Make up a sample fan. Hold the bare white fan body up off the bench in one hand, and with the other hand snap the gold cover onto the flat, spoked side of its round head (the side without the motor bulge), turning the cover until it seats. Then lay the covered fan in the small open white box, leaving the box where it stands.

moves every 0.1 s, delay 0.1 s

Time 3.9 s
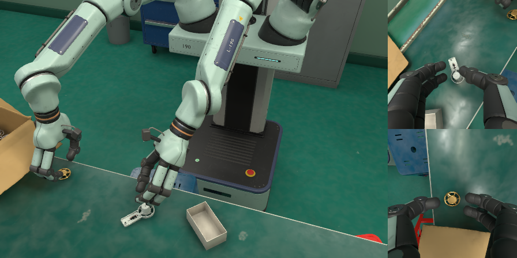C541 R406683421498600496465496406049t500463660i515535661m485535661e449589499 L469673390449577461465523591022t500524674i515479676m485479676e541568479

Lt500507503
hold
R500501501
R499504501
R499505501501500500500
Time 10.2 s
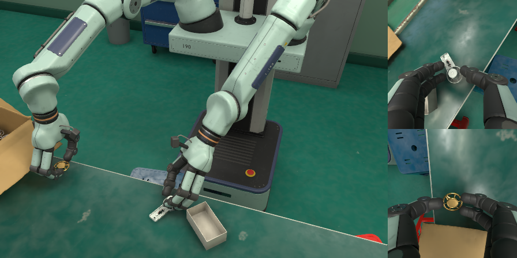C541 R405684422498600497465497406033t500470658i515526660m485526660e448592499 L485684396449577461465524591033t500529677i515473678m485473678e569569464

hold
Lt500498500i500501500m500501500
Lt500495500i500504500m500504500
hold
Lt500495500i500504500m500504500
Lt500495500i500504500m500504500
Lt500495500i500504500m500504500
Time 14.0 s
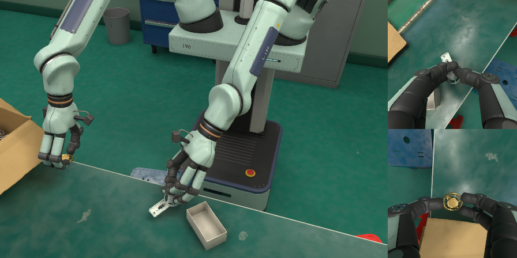C541 R411675421488597481482479404033t500471658i515526660m485526661e454565504 L486677395448578464462516591000t500513675i515504673m485479678e559561471

R513490499487487510500 L503486497509496503500
R514489498487486510500 L503486496510496504500
R515490498486486511500 L504486496511495504500
R517489497486486511500i500498499 L504485495511495504500
R518489497486485511500 L504484495511495504500t500477489m500529488
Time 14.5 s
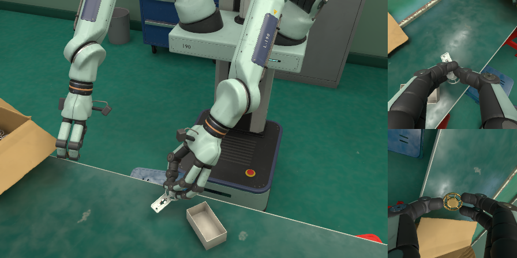C541 R418669420478585452514454412033t500471658i515526660m485526661e458547512 L488669393445580475453495588000t500513675i515504673m485479678e554559475

R518490497485485512500i500498500 L505485495511495504500
R519490497485485512500e502494504 L505485495511495504500
R521489496484484512500m500497499e492498505 L505484495511495504500
R520490496484484512500i500498499e481503506 L505483495512495504500i500511494m500530486
R522490496483483513500e471510507 L504482495513494505500
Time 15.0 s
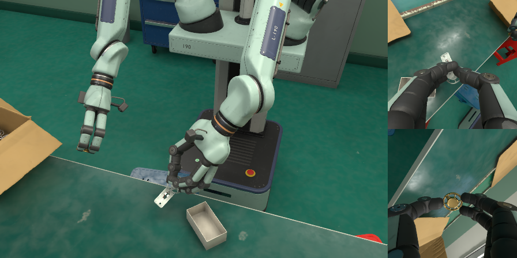C541 R428663417479565427544440433033t500471658i515526661m485526661e459544515 L490661391441580485447476581000t500513675i515504673m485479678e556561473

R523489495482482514500t500504498e464516508 L505482494513494505500
R525488495481481514500e467521503 L506482494514494505500
R527488495480480515500 L505482495515494505500
R528489495479479515500 L504483495515493506500
R528491496479479515500 L504484495514493506500
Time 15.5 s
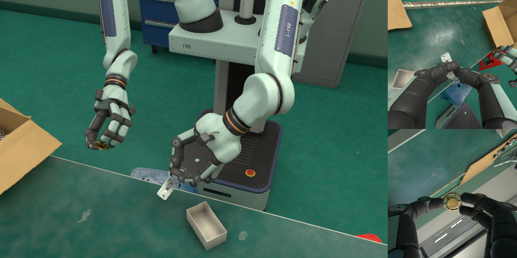C541 R441656415494534406576441474033t500471658i515526661m485526661e445552516 L492651388435576498441452565000t500513675i515504673m485479678e560565469

R527491497479479515500 L504484496514493506500
R527492497479479515500 L503486498515493506500
R526492496480479515500 L502488499515493506500
R525493497480479516500 L500490499515494506500
R523494498480479516500 L499491501515494506500
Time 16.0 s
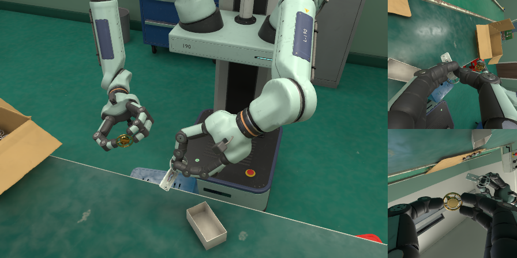C541 R457650413527500404590464525033t500471658i515526661m485526661e438567512 L494643387427568509440431540000t500513675i515504673m485479678e565572464

R522495498480479515500 L499493502515493506500
R518495499482481513500 L497495503513494505500
R514497500485484511500 L497497503511495504500
R513497499490489508500t500502499m500498499 L496499505508497503500
R513497498494495504500 L496500506504499502500
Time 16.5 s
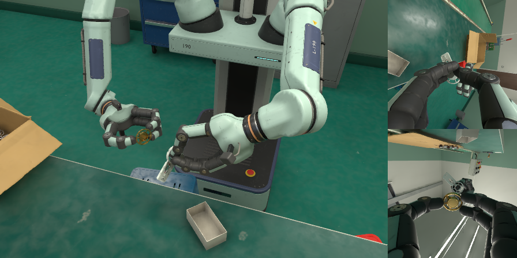C541 R469647413561482423579502562033t500471658i515526661m485526661e437581507 L493640388420557516444418514000t500513675i515504673m485479678e568578461

R510497498 L497500505
hold
L499500501500500500500
L500500500
hold
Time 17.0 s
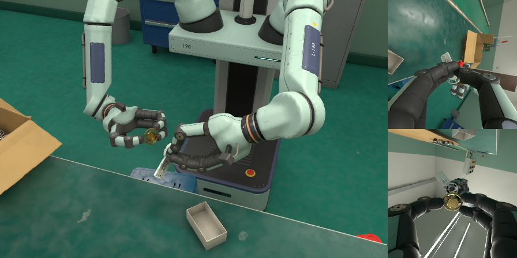C541 R473646412565480427576508565033t500471658i515526660m485526660e438583506 L491640390418555517446417511000t500513675i515504673m485479678e567577462

R502499497500500501500
R506498492
R511497487499500502500
R514496483498500504500 Lt500478489m500531485
R515495480498500505500
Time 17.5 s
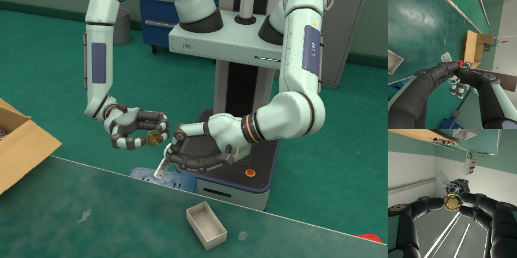C541 R475646409565480427575510565033t500471658i515526660m485526660e441583505 L491640390418555517446417511000t500513675i515504673m485479678e568577461

R516496480498500505500
R515497483
R513497486
R509497489
R507498492
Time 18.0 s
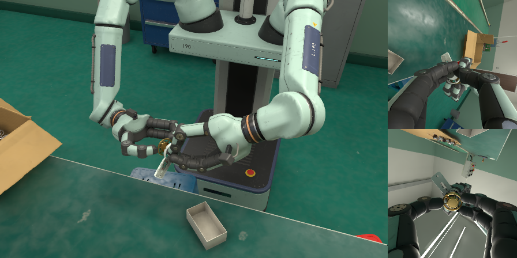C541 R483644399567482428574517565033t500471658i515526660m485526660e448584500 L491640390418555517446417511000t500513675i515504673m485479678e568577461

R505499495
R504499496
R503499496501500500500
R503499496502500498500
R503499498503500497500
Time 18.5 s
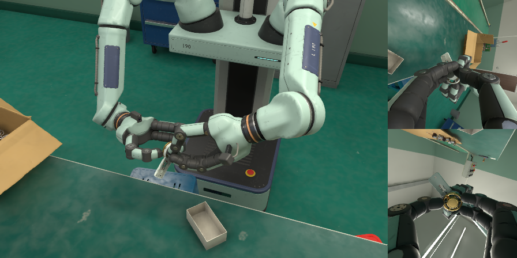C541 R486643396567483428574516565033t500471658i515526661m485526660e450584499 L491640390418555517446417511000t500513675i515504673m485479678e568577461

R502499499503499496500t500503499m500497499
R501499499503499496500
R500499499503499497500
R501499499503499497500
R501499499503500496500
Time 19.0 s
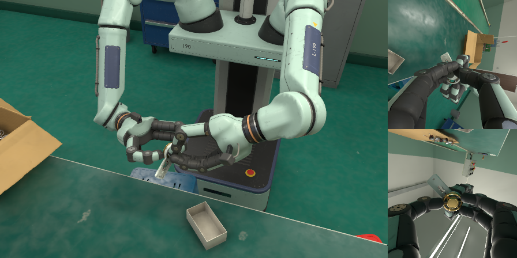C541 R486643396567483427574508566033t500471658i515526660m485526660e450584499 L492640390418555517446417511000t500513675i515504673m485479678e568577461

R501499499502500497500
Lt500479490m500532485
hold
hold
R503499497
R505498495
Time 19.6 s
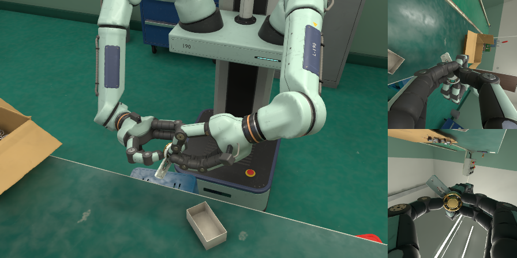C541 R486643396566483427574503567033t500471658i515526660m485526660e449584499 L492639389418555517446417511000t500513675i515504673m485479678e568577461

R506497494e508499497
R506497493
R507497492500500500500 L496500504
R508496491
R509496491i500496499m500496500 Lt500474486m500526490
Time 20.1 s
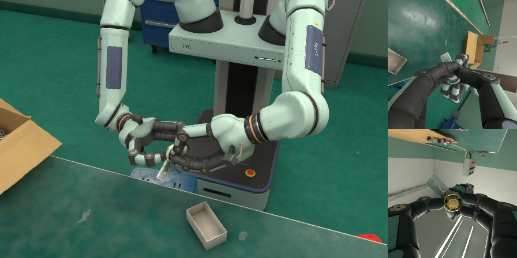C541 R488643394566483427574503567033t500471657i515527660m485527659e451585499 L493639388419556516445417511000t500513675i515504673m485479678e568577461

R509496490
R508496490
R507496492
hold
hold
R502497497
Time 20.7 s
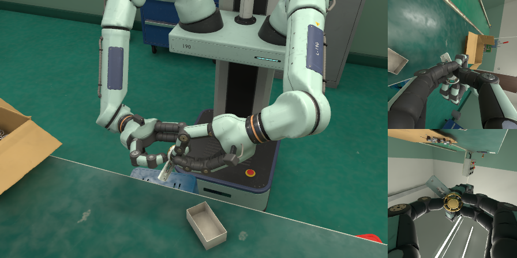C541 R489643393567483427574504567033t500471657i515527659m485527658e452585498 L493639388419556515445417512000t500512675i515504673m485477678e569577461

R498498501
R496499504
R495499505
R496499504
R496499503
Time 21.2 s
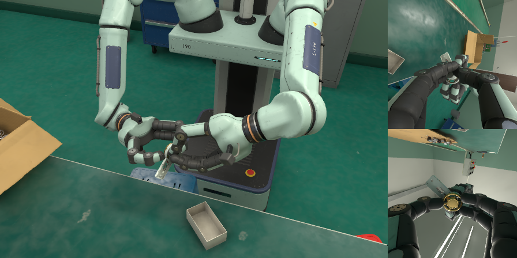C541 R487643396566483427574503567032t500471658i515525659m485526659e450584499 L491639390418555517446417511000t500512675i515504673m485478678e568577462

R498500502
hold
R499500501
hold
Rt500503499i500499500m500498500
R500499500t500501500m500499500
Rt500499500i500501500m500501500
R500499499
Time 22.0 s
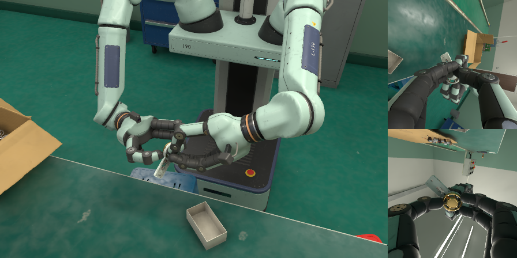C541 R486643396566483427574503567032t500471659i515525660m485525660e450584499 L491639390418555517446417511000t500512675i515504673m485478679e567577462

Rt500498500i500502500m500502500
Rt500498500i500502500
Rt500496500i500504500m500504500
Rt500495500i500508500m500508500
Rt500497500i500509500m500509500
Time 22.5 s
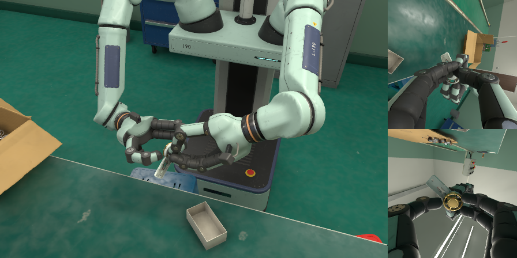C541 R486643396566483427575503567038t500467659i515528659m485528660e450584499 L491639390418555517446417511000t500512675i515504673m485478679e568577462

R501500501i500509501m500508500
Ri500505501m500502500
Ri500500501m500499500
Ri500498500m500498500
R496501505m500498500 L502499498
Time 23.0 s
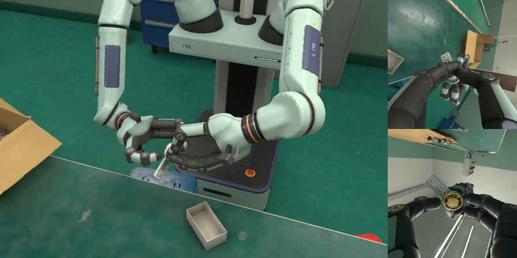C541 R486643396566483427574503567048t500465659i515535660m485535660e450584499 L491640390418555517446417511000t500512675i515504673m485478679e568577462

R490502512 L507497494499499499500
R482502519i500499500 L512495491498496492500
R477501526 L514492491495492481500
R473500530 L515491494493489474500e472460526
R472500532 L515493498493488472500
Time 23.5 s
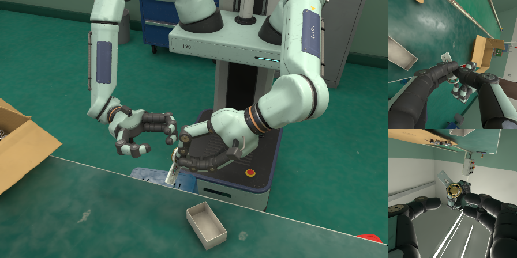C541 R478644405566483427575503566046t500465659i515534660m485533660e444582503 L497638386429570508431428510000t500512675i515504673m485478679e566571464

R474500528 L514500500493487471500
R478500524 L512506503492487471500
R483499519 L509514505492488471500
R488499514 L507524506492488470500
R493500508 L505532505493488472500
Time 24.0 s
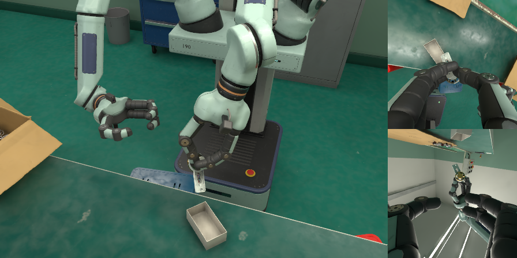C541 R466643419566483427575503567046t500465659i515534660m485533660e434578510 L504642387474595485404473497000t500512675i515504673m485478679e546559480

L502536504494490476500
L501534503495493483500
L500528502
R501499500 L500517501
L501507500
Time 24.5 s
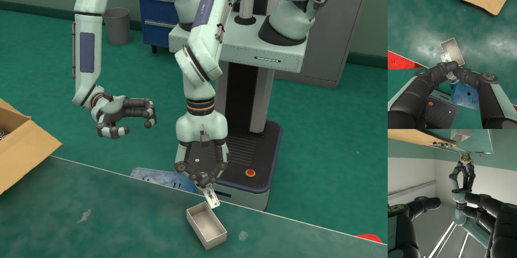C541 R464644420566483427574503567046t500465659i515534660m485533660e433578511 L506658388505597476401502485000t500512675i515504673m485478679e528574488

hold
hold
hold
L500502494
L499505487
L499511481500500499500
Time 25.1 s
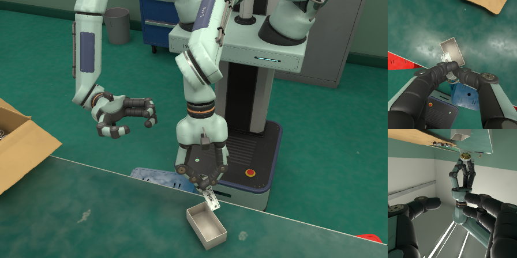C541 R465643420566483427574503567046t500465659i515534660m485533660e433578511 L506659387505597476401502485000t500512675i515504673m485478679e529575487

L499517478
L500523481499501500500m500528488
L500526486
L499524492
L499521496
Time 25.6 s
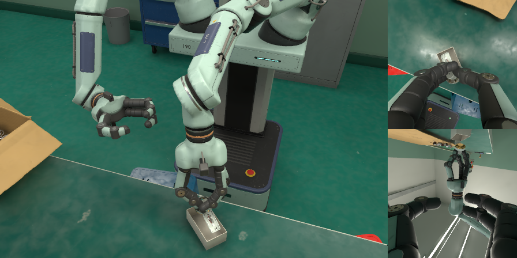C541 R465644420566483427574503567046t500465659i515534660m485533660e433578511 L506669377506597476401503486000t500512675i515504673m485478679e536591475

L500515499
L500510500
L499504500
hold
hold
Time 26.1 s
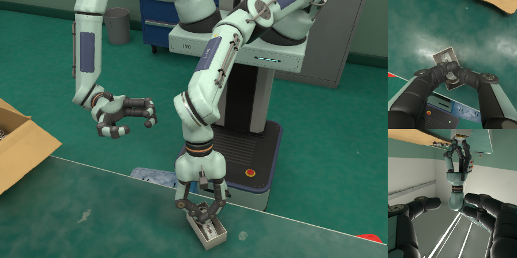C541 R465644420566483427574503567046t500465659i515534660m485533660e433578511 L506677376506597476401503486000t500512675i515504673m485478679e537597474

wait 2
Lt500481491i500508496m500522492
Lt500493497i500503499m500508498
Lt500501500i500499500m500499500
hold
Li500499500
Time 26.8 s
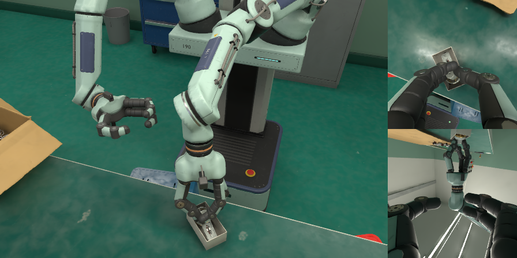C541 R465644420566483427574503567046t500465659i515534660m485533660e433578511 L506677376506597476401502486002t500514675i515503673m485476679e537596474

Lt500500499i500499500m500500499
Lt500502499i500497500m500498499
Lt500507500i500488502m500494499
Lt500509501i500480504m500493499
Li500479504m500497500
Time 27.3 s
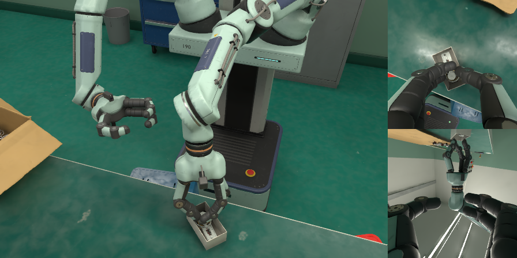C541 R465644420566483427574503567046t500465659i515534660m485533660e433578511 L506676376506597476401502486011t500518675i515496674m485472678e537596474

Lt500504501i500485503m500501500
Lt500502501m500503500
Li500496501m500503500
Lm500503500
Lm500503500
Lm500503500
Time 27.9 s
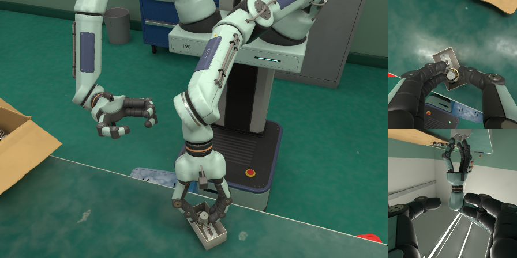C541 R465644420566483427574503567046t500465659i515534660m485533660e433578511 L506676376506597476401502486026t500524677i515478678m485474678e537596474

Li500499500m500503500
L500498500t500503500i500497500m500499500
L501491500t500506500i500494500m500496500
L501482501t500509500i500491500m500492500
L502475504499500502500t500511500i500489500m500490500
L504473507498500503500t500511500i500488500m500489500e485465518
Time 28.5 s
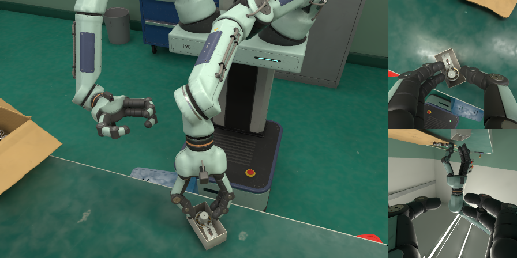C541 R465644420566483427574503567046t500465659i515534660m485533660e433578511 L506670377505597475401501486041t500533677i515469678m485469678e536590476

L504472509498501503500t500509500i500491500m500491500
L505474509497502504500i500494500m500494500
L507477510496502505500
L508479512495501506500
L507480514495502506500
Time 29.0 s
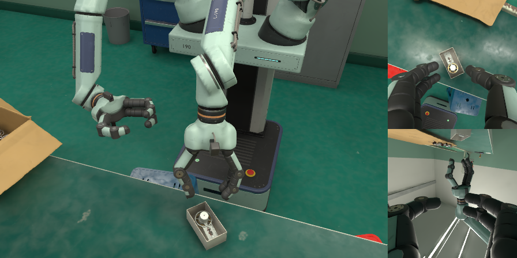C541 R465644420566483427574503567046t500465659i515534660m485533660e433578511 L509658381496595469401493489059t500542677i515460678m485460678e531573485

L508481514495502507500
L511480518495502508500
L513479522494502508500
L512482521495502507500
L509487517497502505500
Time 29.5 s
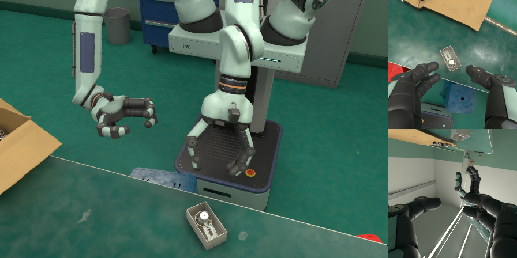C541 R465643420566483427574503567046t500465659i515534660m485533660e433578511 L513647391482590460403477494059t500542677i515460678m485460678e536548497

L506493509498501503500
hold
L500500501
hold
hold
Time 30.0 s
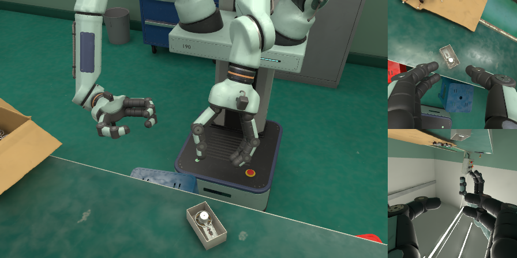C541 R465644420566483427574503567046t500465659i515534660m485533660e433578511 L515644394478588457404473496059t500542677i515460678m485460678e542540501

hold
hold
hold
hold
hold
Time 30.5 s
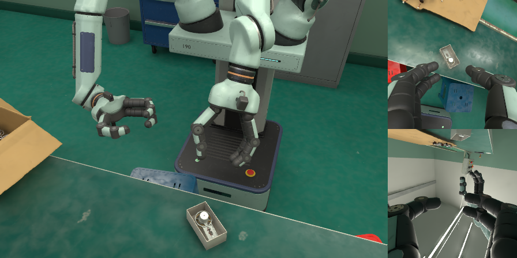C541 R465644420566483427574503567046t500465659i515534660m485533660e433578511 L515644394478588457404474496059t500542677i515460678m485460678e542540501

hold
hold
hold
hold
hold
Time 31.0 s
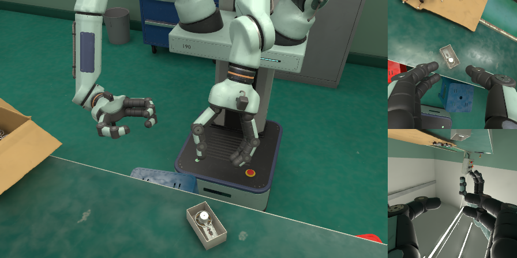C541 R465644420566483427574503567046t500465659i515534660m485533660e433578511 L515644394478588458404474496059t500542677i515460678m485460678e542540501

done
